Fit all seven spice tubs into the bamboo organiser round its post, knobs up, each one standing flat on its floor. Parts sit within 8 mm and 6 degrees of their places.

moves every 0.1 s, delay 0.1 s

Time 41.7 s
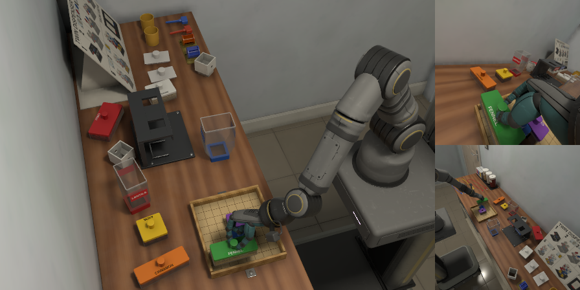C550 R507754386471590466422499562006t513525604i513549605m506537556e579657428

R500506502
R499506502
R499505503
R499505502
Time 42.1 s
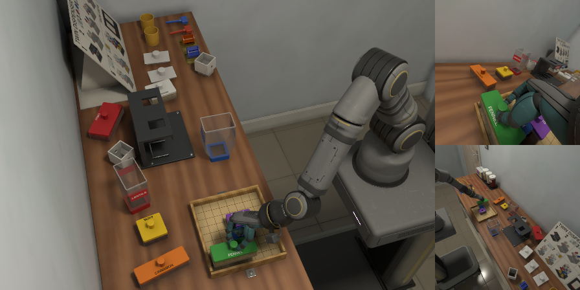C550 R507756387471590466422499562006t513525604i513549605m506537556e578658427

R499506502
R499507502
R499506501
R500505501
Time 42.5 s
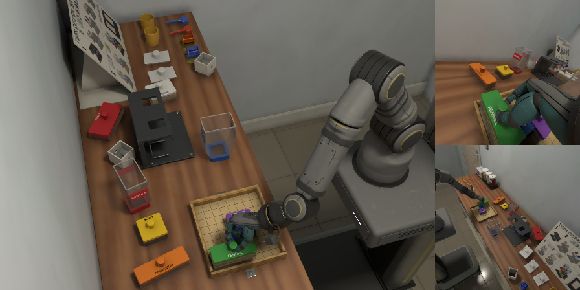C550 R507759387471590466422499562006t513525604i513549605m506537556e576659426

R500505500
R500506500
R499506500
R499506500
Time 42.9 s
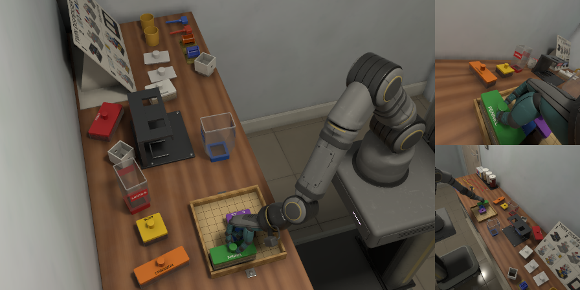C550 R507761387471590466422499562006t513525604i513549605m506537556e575660425

R500506501
R500506501
R500504501
hold
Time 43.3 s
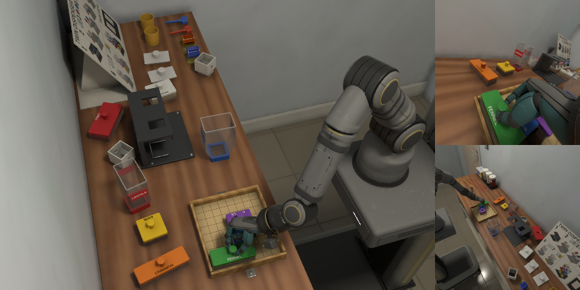C550 R507763387471590466422499562006t513525604i513549605m506537556e574661425

hold
Rt500504499i500496499
Rt500501500i500499500
Rt500499500i500501500
Rt500499500i500501500
Rt500498500i500502500
Rt500497500i500503500
Rt500495500i500506500m500500501
Rt500497500i500507500m500500502
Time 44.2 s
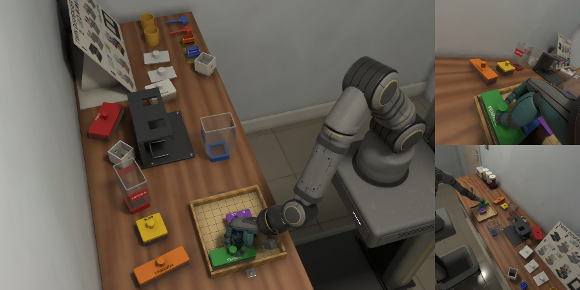C550 R507764387471589466422499562011t513521604i513553605m506537556e574661425

Rt500499500
Rm499500505
hold
Rm500500504
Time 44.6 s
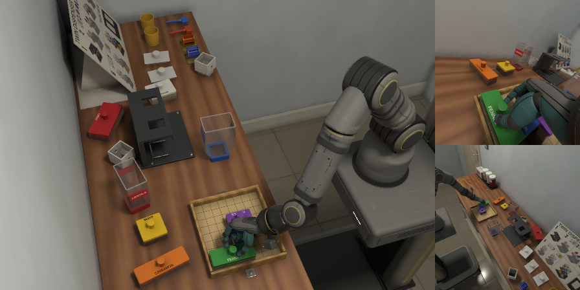C550 R507764387471589466422499562015t513520604i513559605m505537560e574661425

Rm500500502
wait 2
R499491501t500495500i499505500
R495483502
R483478506500502500500
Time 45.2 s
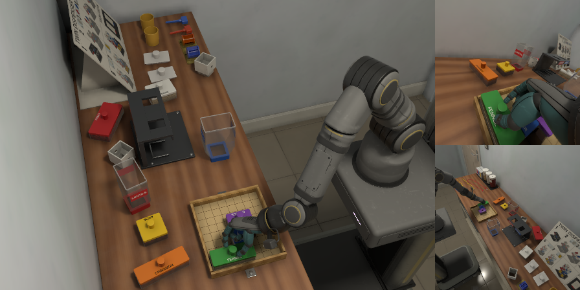C550 R507761387471589466422499562020t513517604i513562606m505537562e575660426

R469479512500504500500i500502500
R454485518500507500500
R446491521499510500500
R442495522499512500500
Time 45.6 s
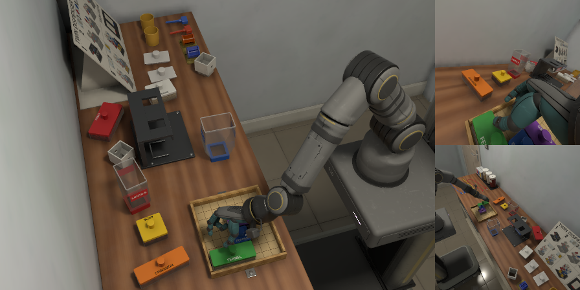C550 R493755392469589468427499568022t513515604i513564606m505537562e572661428

R441497522499514500500
R441497522500514501500
R442498522500513501500
R445500521500511501500
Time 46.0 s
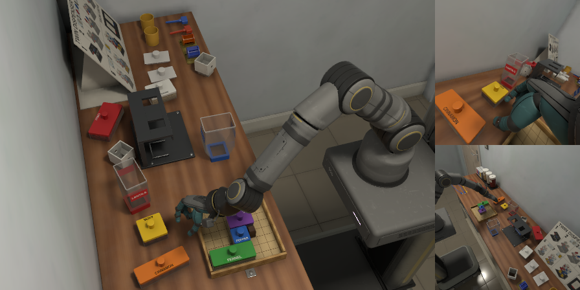C550 R472754400464589473439499579022t513515604i513564606m505537562e561670428

R450503519499509500500
R460507515499506500500
R471509511500504501500
R484508507500502501500
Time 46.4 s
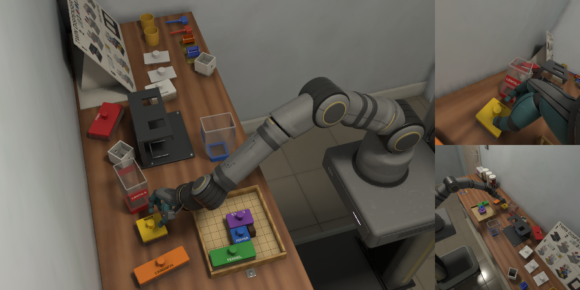C550 R456756406462589476446500584022t513515604i513564606m505537562e553681429

R493505504
R498502502
hold
R500500500
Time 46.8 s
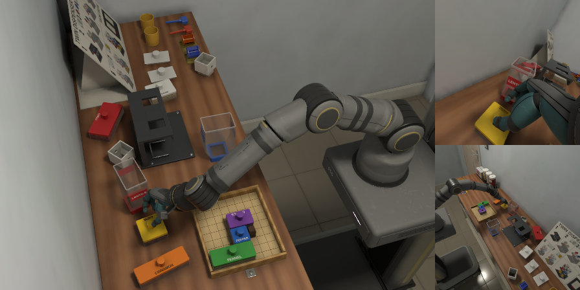C550 R454758407461589476447500585022t513515604i513564606m505537562e551683429

R500500500
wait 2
R501507500t500503501i500496500
R501515499t500505501i500494500
R501520499t500505500
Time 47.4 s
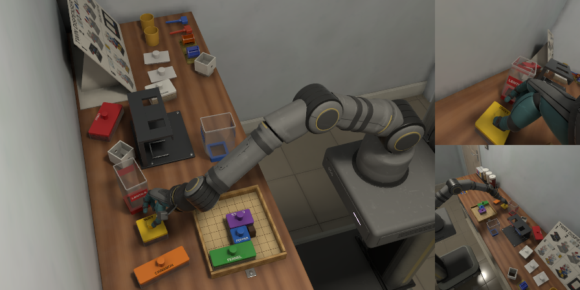C550 R455761406461589476447500585018t513518605i513560606m505537562e551684428

R500519500t500506500i500494500
R500512501t500506500i500494500
Rt500505500i500494500
Rt500505500i500494500
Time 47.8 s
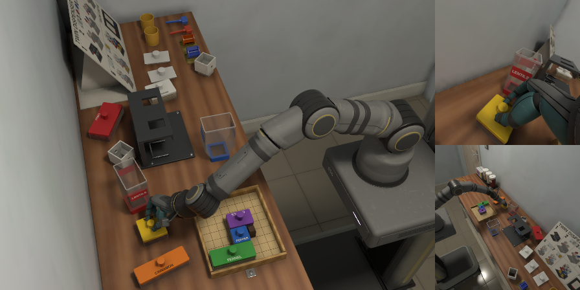C550 R455765406461589476447500585009t513523605i513555606m505537562e550686427

Rt500505500i501494500
Rt500500499i501493500
Rt500502499i500497499
Rt501507498i501493497m500500499
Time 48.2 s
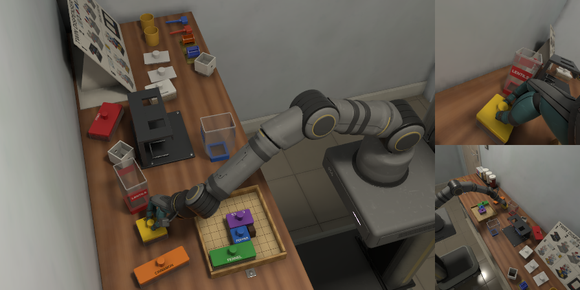C550 R455765406461589476447500585007t513524605i513550606m505537562e550686427

Rt501509498m500500497
Rt501509498
Rm500500497
Rm500500497
R501498500i501493498
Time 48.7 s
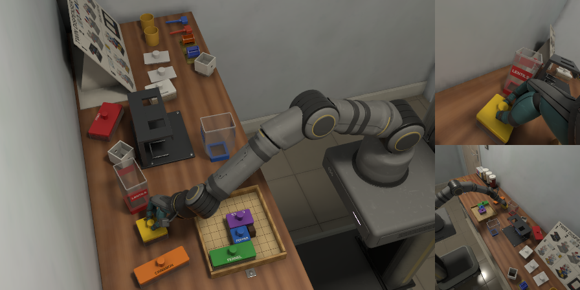C550 R455765406461589476447500585005t513526604i513550605m505537558e550686427

R503492500
R508484499m500500498
R520476498
R533472496500501500500e523464498
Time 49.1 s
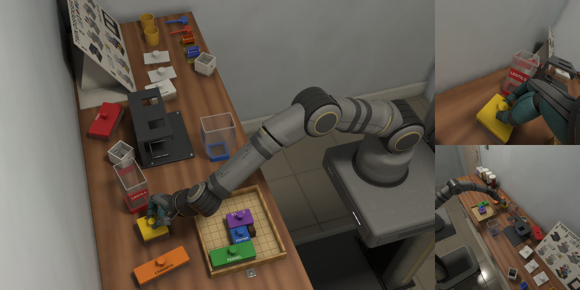C550 R457761406461589476447500585005t513526604i513550605m505537556e552682428

R546471494500502500500
R554472492501503500500
R559475492501504500500
R561478491501505500500
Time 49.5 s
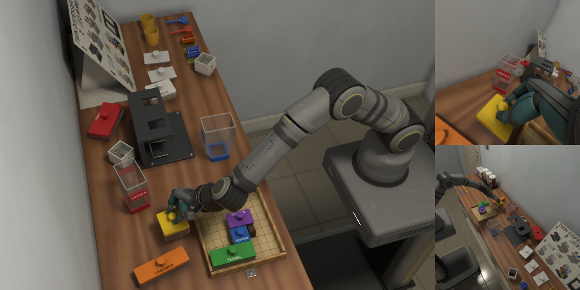C550 R475751403460589478449499586005t513526604i513550605m505537556e564667427

R562480492501505500500
R563482491501505500500
R563484491501505500500
R564486491501505500500
